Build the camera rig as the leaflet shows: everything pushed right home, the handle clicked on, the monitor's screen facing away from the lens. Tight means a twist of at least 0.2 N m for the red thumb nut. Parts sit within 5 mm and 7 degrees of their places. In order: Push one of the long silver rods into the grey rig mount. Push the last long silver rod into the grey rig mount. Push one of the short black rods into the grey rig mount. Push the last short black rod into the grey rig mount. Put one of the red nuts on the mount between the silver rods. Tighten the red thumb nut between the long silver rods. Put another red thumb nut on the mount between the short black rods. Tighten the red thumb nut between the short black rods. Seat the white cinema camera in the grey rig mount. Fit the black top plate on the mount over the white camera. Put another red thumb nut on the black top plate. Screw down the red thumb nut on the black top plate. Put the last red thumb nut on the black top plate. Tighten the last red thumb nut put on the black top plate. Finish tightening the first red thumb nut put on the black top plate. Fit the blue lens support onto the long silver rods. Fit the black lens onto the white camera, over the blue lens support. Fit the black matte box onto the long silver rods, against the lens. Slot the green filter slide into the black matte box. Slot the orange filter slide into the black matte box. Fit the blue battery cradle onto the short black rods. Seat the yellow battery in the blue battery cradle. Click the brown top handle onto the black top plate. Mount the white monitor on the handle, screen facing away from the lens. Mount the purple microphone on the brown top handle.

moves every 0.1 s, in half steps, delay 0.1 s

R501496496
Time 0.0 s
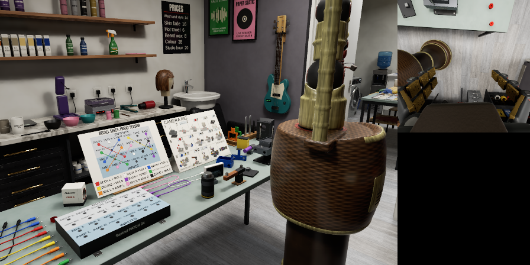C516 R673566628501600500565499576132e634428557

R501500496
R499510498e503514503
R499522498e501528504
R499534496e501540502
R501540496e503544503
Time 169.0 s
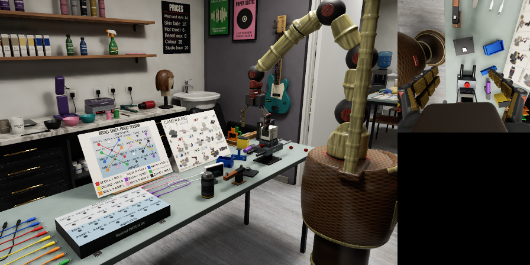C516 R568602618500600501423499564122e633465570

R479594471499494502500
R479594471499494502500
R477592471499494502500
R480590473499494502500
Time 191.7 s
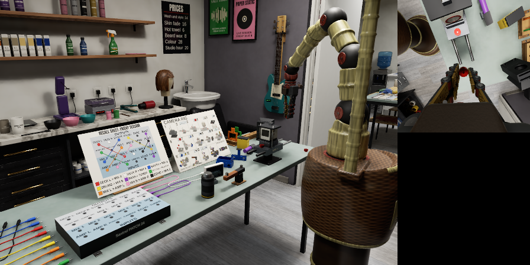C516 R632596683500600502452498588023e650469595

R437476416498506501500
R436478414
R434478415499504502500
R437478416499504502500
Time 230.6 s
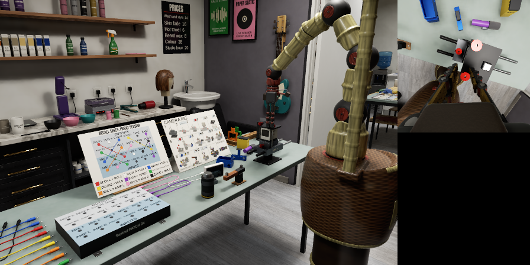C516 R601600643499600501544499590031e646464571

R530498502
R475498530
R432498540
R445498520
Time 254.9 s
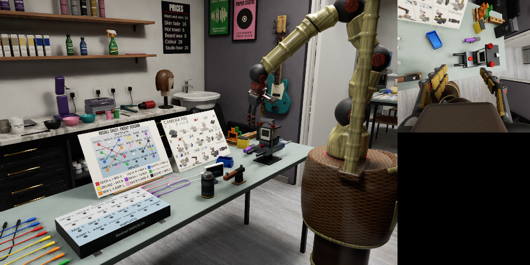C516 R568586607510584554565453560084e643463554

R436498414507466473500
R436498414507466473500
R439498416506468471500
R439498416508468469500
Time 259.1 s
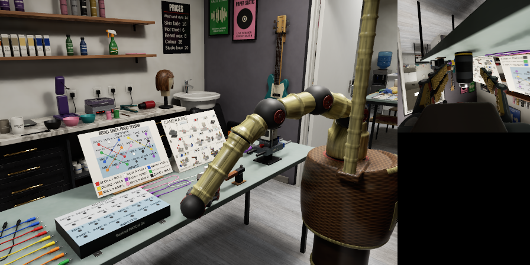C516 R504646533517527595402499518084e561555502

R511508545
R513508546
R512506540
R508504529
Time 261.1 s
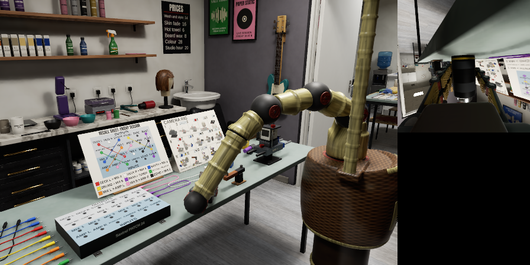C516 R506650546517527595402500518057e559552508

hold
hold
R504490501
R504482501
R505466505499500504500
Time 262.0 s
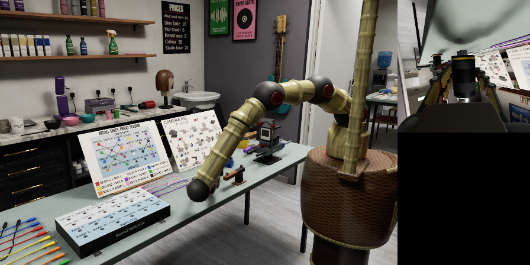C516 R509639549517530594403490521057e561541510

R539410543497516540500
R542408546496518543500
R542408544496520543500
R542410544497522540500
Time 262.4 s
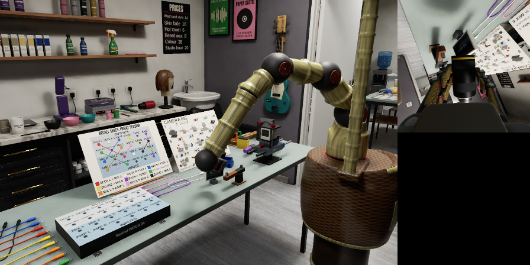C516 R517621558517539591413462533057e569517518

R542410544497524540500
R544410546497526540500
R544408546497526540500
R542408546499526540500
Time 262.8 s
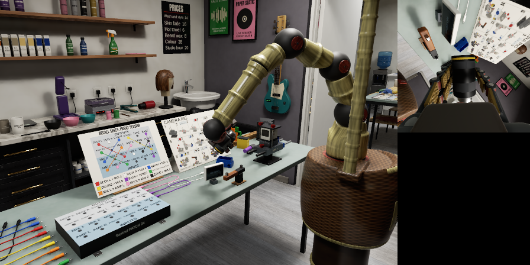C516 R526603568520548586436440548057e582496528

R544412546499526540500
R548424551498528538500
R551438556498528538500
R558456565498528538500
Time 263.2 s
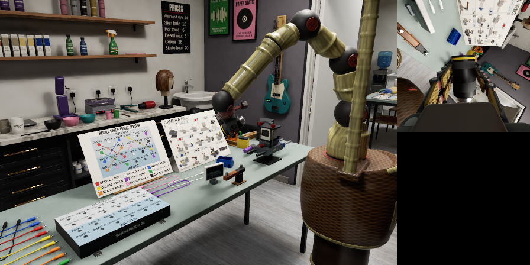C516 R535586579521556580467427559057e598480538

R563472569498530536500
R569484574497530534500
R569492576497530534500
R572496577497532534500
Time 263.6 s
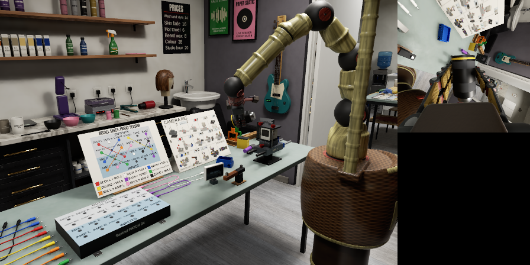C516 R549582595521564574502424565057e614471547

R572494577497534534500
R572494577497534534500
R572494577499534532500
R572494577498534530500
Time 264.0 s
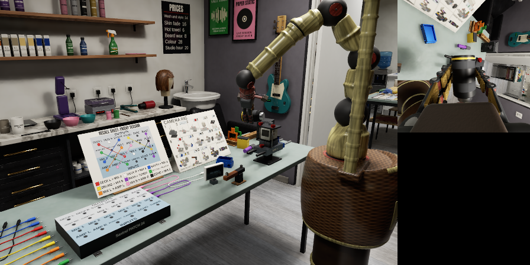C516 R564582612521572566538431562057e629466554

R569494576498536530500
R571496575498536530500
R572496577498536528500
R572494577497538526500
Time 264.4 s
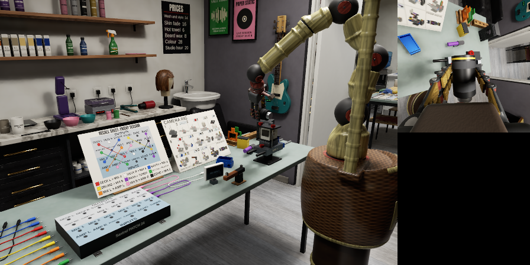C516 R579582629521578559567445549057e641464557

R570494578499540525500e518494513
R570494578499540525500e515494515
R570494578499540525500e511498516
R570494578498540523500e506500521
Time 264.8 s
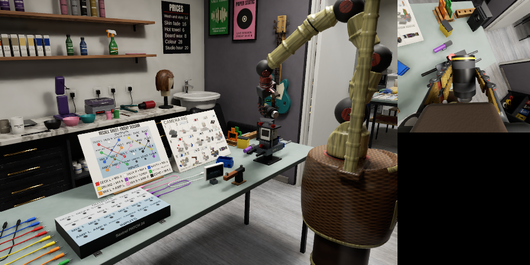C516 R594582646521584550588462527057e647463559

R571494580498540521500e499502527
R571494580498540521500e497502534
R570496578497542520500e495504541
R565500573499542519500e491506548
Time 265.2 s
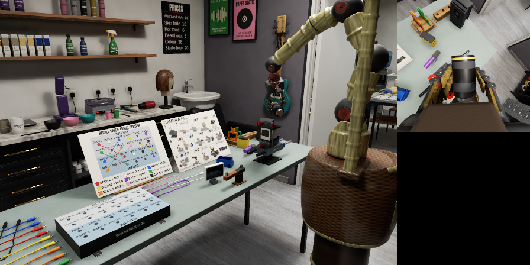C516 R609582664521589541598478499057e648463564

R558508567499544517500
R546528551499544517500
R533550536498544515500
R518570520498542513500
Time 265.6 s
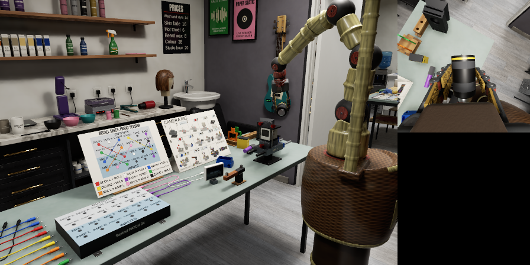C516 R622589677520593530592492463057e646466578

R507582509498542513500
R500586500498540513500
R499576498499534511500
R499560496498528509500
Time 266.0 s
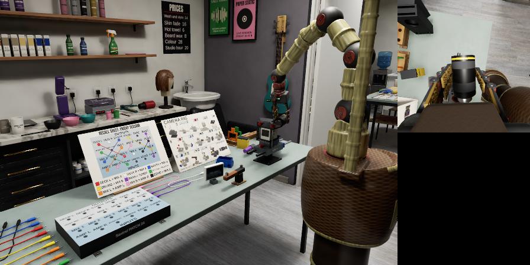C516 R623606679520595522579498439057e643471588

R499544496498522507500
R499528496499514504500
R499512496501508502500
R501502496
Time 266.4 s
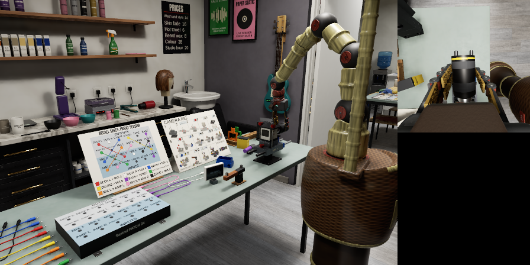C516 R623616679519596518570500428057e640476595

hold
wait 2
R499494496
R496494495
R496494495
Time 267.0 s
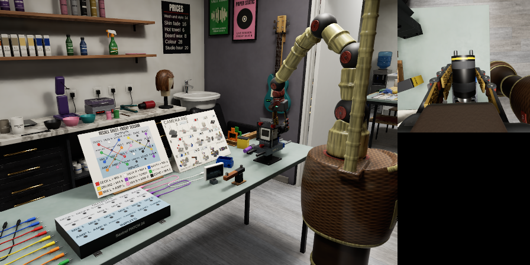C516 R623616679519596518569500428057e640476596

hold
R499496496
hold
hold
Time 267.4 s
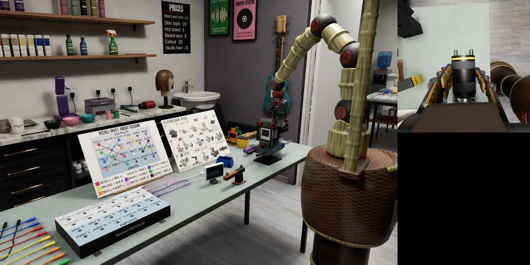C516 R622616679519596518569500428057e640476596

R498494494
R496496493
R493500490
R493500490
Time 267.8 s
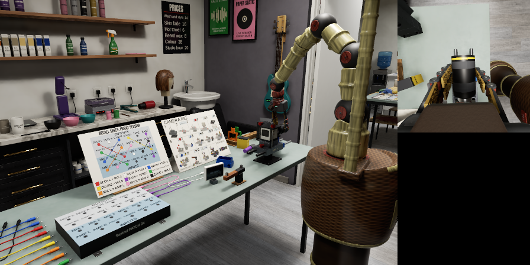C516 R621617678519596518569500428057e639476596

R493500490
R493498491501500502500
R493496490
R493496490
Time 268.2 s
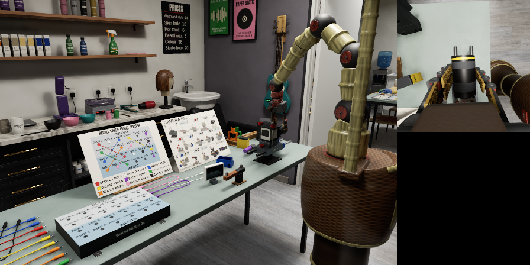C516 R620618676518597518569501428057e639476595

R491496490
R491496490
R493496490
R493496490
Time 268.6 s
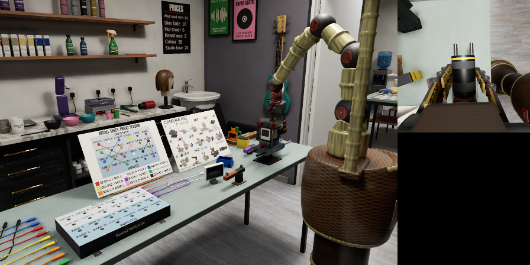C516 R618618675518597519569501428057e638476594

R492496488
R490496486
R489496484
R487496483
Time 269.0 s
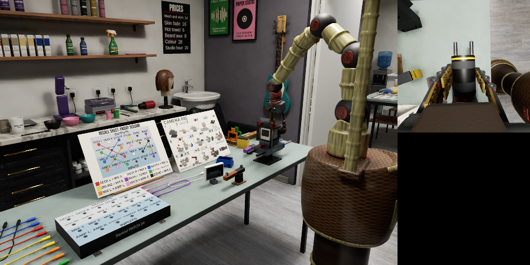C516 R617618674518596519569501428057e638476593

R486498481
R486498481
R487498483
hold
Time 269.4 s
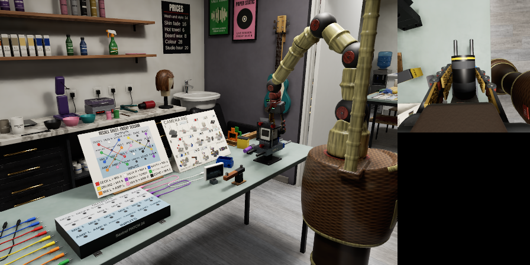C516 R616618672518596519569501428057e637476593

hold
R495496489498500501517
R498498492
R501496496
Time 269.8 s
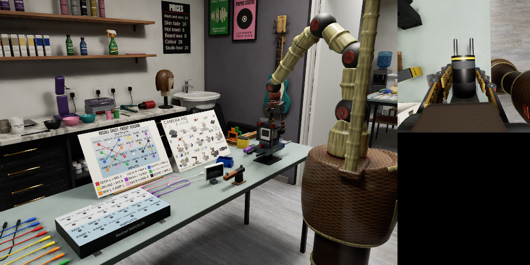C516 R615618672518596519569501428057e637476592

R501496498500500500500
hold
hold
hold
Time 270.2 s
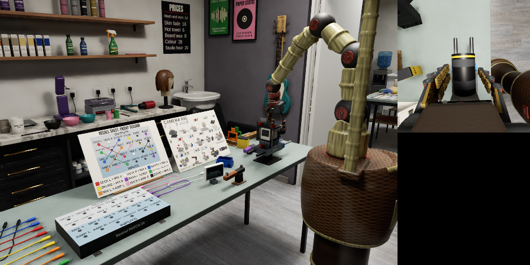C516 R615618671518596519569501428074e637476593

hold
R501496498
hold
hold
R499488496
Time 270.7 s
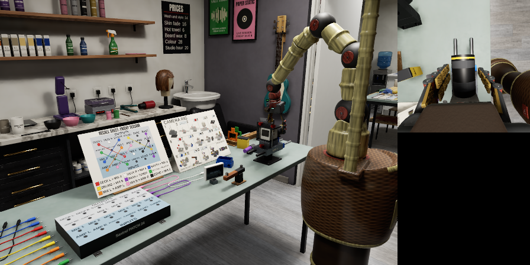C516 R615618672518597519569501428074e637476593

R496478495
R496464493
R493452490
R488438487
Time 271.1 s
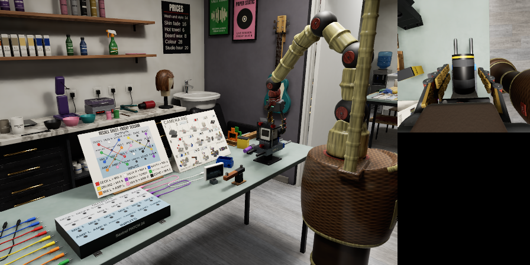C516 R614612671518596519569501428074e639473589

R488432487
R489434491499496498500
R491444496498490499540
R493460510497480497500
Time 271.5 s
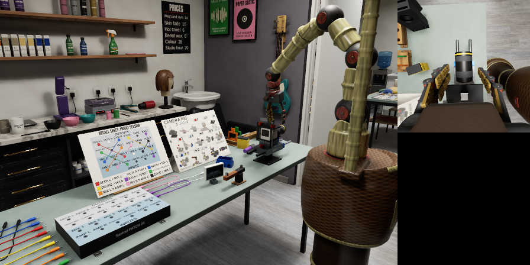C516 R612600669519596519570501429074e641469583

R495474526494468493500
R499490540491456490500
R501502548491448490500
R502508551491444490500
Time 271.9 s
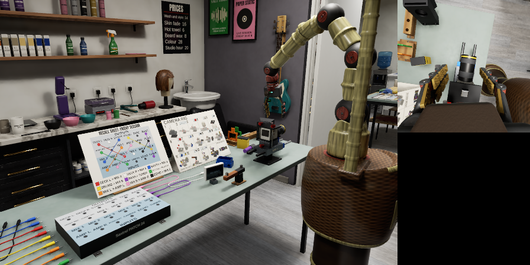C516 R610594674519596519585494447086e640469585

R502508551492444488500
R502508551492444488500
R502508551492442488500
R503506553492442488500
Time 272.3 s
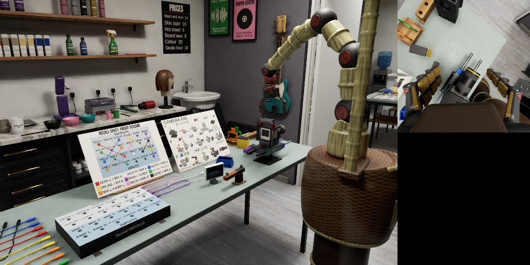C516 R610597686519596520598484488114e638472593

R502506551492442488500
R502508551492444488500
R502508551492444488500
R500508552492442486500
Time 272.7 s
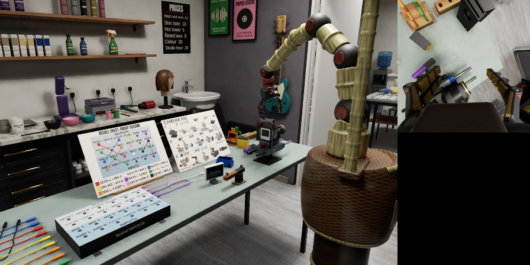C516 R611600700519596522590474536114e635477604

R500508552492442486500
R500506552492444488500
R502506549492444488500
R502506549492442486500
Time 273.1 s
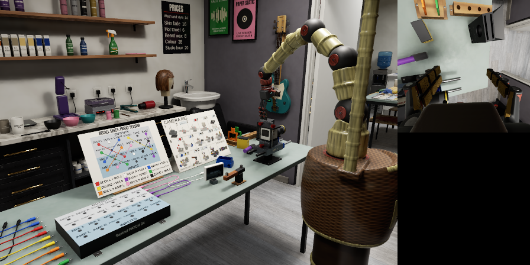C516 R611602710519596523567470569114e634481611

R500506552492442486500
R500508552492444486500
R502508551492444486500
R502508549492444486500
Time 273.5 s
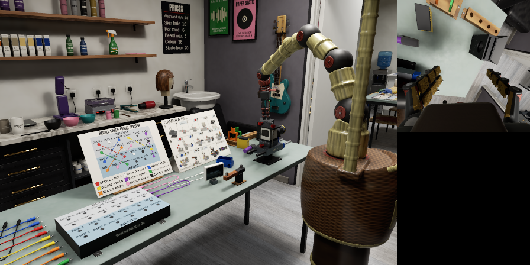C516 R611604722519595524528471592114e632487619

R500506550494444487500
R500506550494444485500
R502506551492444486500
R502508551492444486500
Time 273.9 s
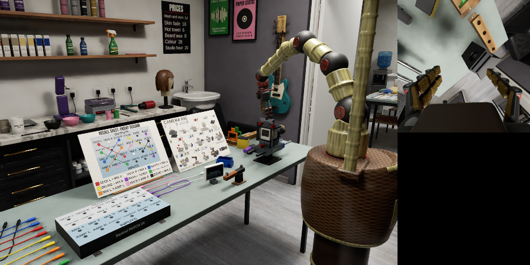C516 R611607734519595526484477596114e631493627

R502508549492444486500
R500512544493444483500
R500518535494444485500
R500522523494450487500
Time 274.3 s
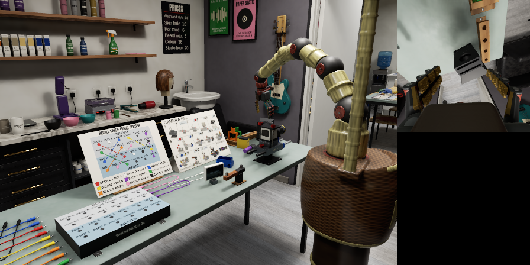C516 R611611746519594527439490578114e630503636

R502520514495460489500
R501516504497472490500
R500512500498482494500
R499506496499490498500
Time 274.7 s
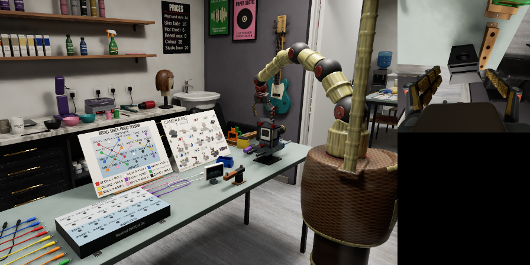C516 R611615750519594528420498560114e630506638

hold
hold
hold
hold
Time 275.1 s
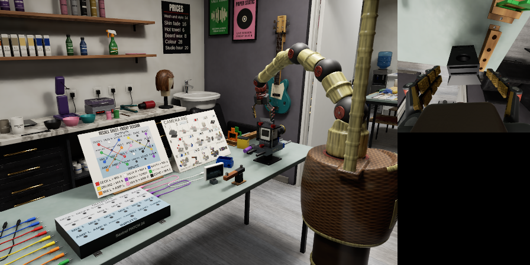C516 R611617749519594529417499556114e630506638

R501504496e496524507
R501516496
R500538494
R501552498500500500500
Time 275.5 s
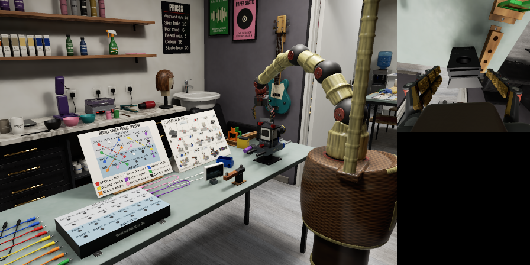C516 R611620749519594529417499556114e630508638

R501574496
R501582496
R500584494
R501576496
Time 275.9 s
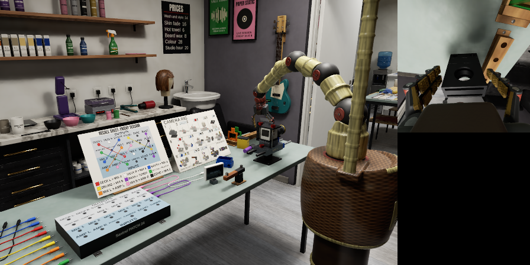C516 R611637749519594528418500557114e628516642

R499560498
R501546496
R501526496
R501510496
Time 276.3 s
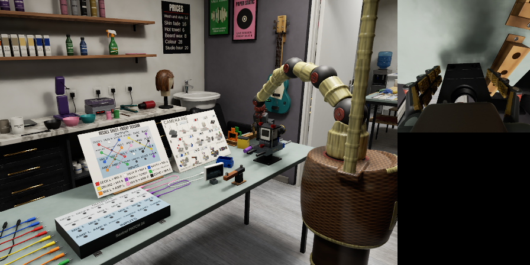C516 R611650749519594528418500557114e627525646

R499498498
hold
R501496498500500500468
hold
hold
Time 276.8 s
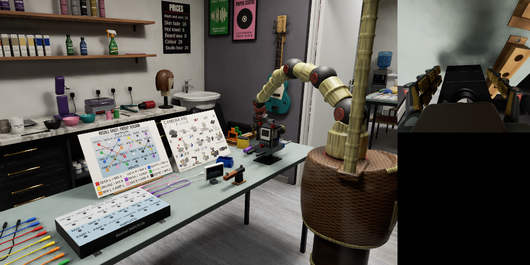C516 R611651749519594528417500556114e627526646

hold
hold
hold
hold
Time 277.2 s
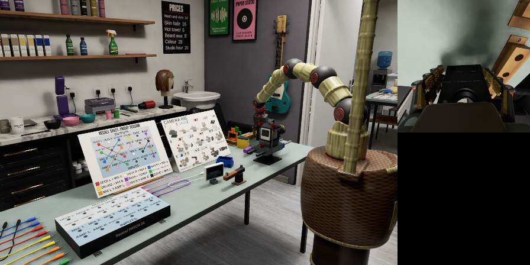C516 R611651749519594528417500557095e627526646

hold
hold
hold
hold
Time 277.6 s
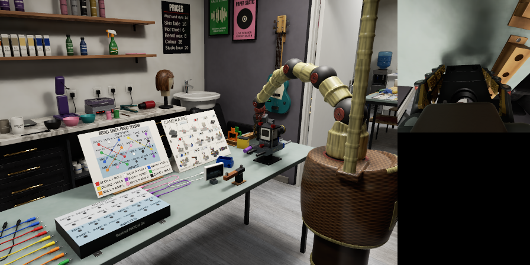C516 R611651749519594528417500556094e627526646

hold
R499490498
R501484496
R505474490
R511466480502502499500
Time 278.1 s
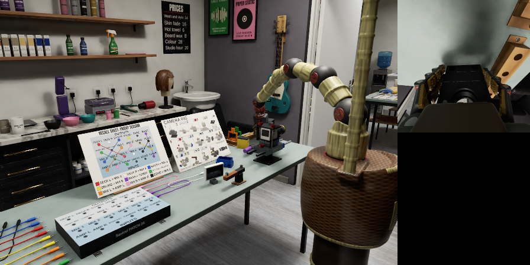C516 R611650749519594528417500556094e627525646

R521462465502504499500
R531464449500506500500
R541470432498508501500
R548476422500508500500
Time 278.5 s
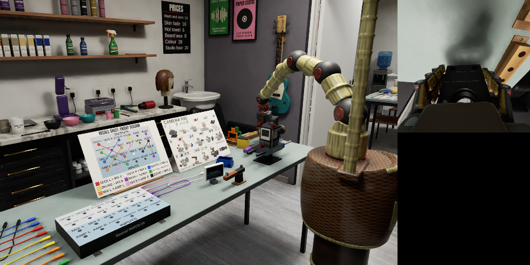C516 R617643740519594528419499559094e630515641

R555480416500508500500
R554480414498510499500
R554478414498510499500
R553480414499510498500
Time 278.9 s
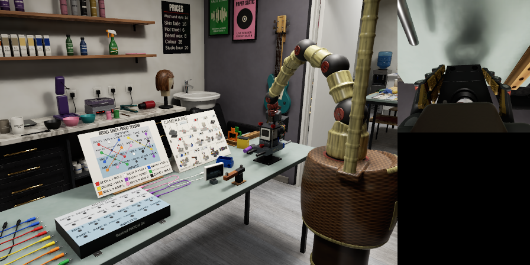C516 R628640722521594527423498564094e635502632

R551480417499510498500
R548480420499508498500
R535482427498508499500
R522486438498508499500
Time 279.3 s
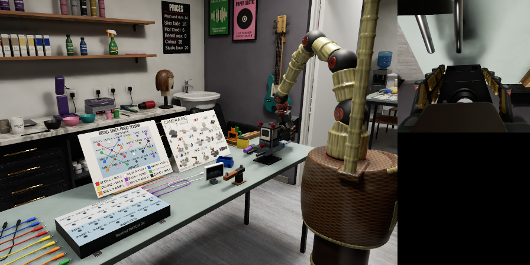C516 R639636705522594526427498569094e641492621

R507490452499506498500
R496494464500504500500
R491494477
R492496486500502500500
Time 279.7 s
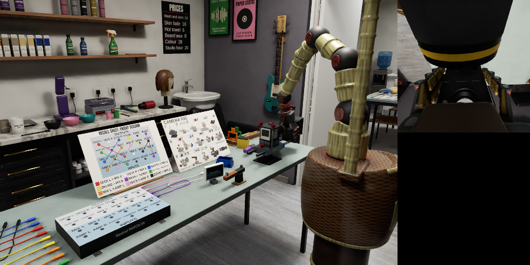C516 R640635695523594524430499572094e642488614

R494494493
R497494497
hold
R501496496
hold
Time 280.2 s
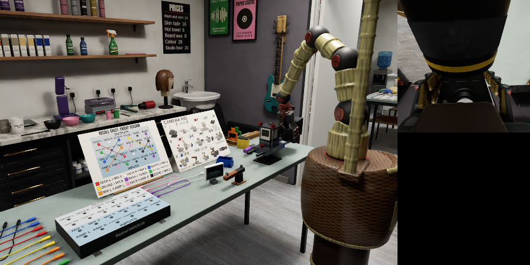C516 R639635695523594524431499572094e641487614

hold
R499494496499500498500
R496494493
R493496490
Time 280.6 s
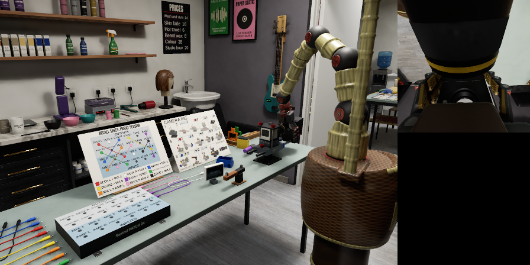C516 R639635694524594524431499572094e641487614

R492496488
R492496488
R493494490
R493494490
